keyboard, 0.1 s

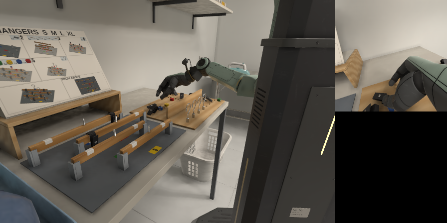R -31 261 926, -62 71 -32, -47 -1 88, 15, tips 19 32 149, 20 80 150, 8 52 89, -13 49 80. Base. Camera 346, 1 36 93, 100 -2 0

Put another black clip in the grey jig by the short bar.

> a1 f3
